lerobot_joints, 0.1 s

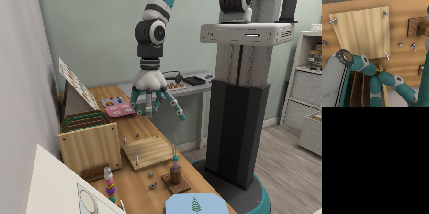R joints 0 47 102 3 25 -10, 614 6 163, 10 2 -99, 99 13 10, 8, tips 0 -11 133, 104 -34 136, 7 10 132, -7 10 133, -104 -34 136. Torso joints 864. Camera 1028 454 444, -67 -64 -38, -68 73 -2
{"j1.pos": 0.0, "j2.pos": 47.3, "j3.pos": 101.9, "j4.pos": 2.6, "j5.pos": 24.9, "j6.pos": -9.6, "grip.pos": 5, "thumb_x.pos": 0.0, "thumb_y.pos": -11.2, "thumb_z.pos": 133.0, "index_x.pos": 104.2, "index_y.pos": -33.8, "index_z.pos": 136.0, "middle_x.pos": 7.4, "middle_y.pos": 9.5, "middle_z.pos": 132.4, "ring_x.pos": -7.3, "ring_y.pos": 9.7, "ring_z.pos": 132.7, "little_x.pos": -104.2, "little_y.pos": -34.1, "little_z.pos": 136.0, "t1.pos": 864.0}

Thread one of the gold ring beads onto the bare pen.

{"j1.pos": -5.4, "j2.pos": 47.8, "j3.pos": 98.3, "j4.pos": 1.7, "j5.pos": 27.9, "j6.pos": -3.5, "grip.pos": 0, "thumb_x.pos": 0.0, "thumb_y.pos": -8.6, "thumb_z.pos": 131.1, "index_x.pos": 103.9, "index_y.pos": -33.6, "index_z.pos": 136.3, "middle_x.pos": 6.1, "middle_y.pos": 7.7, "middle_z.pos": 131.0, "ring_x.pos": -5.6, "ring_y.pos": 7.8, "ring_z.pos": 131.1, "little_x.pos": -103.9, "little_y.pos": -34.0, "little_z.pos": 136.3, "t1.pos": 864.0}
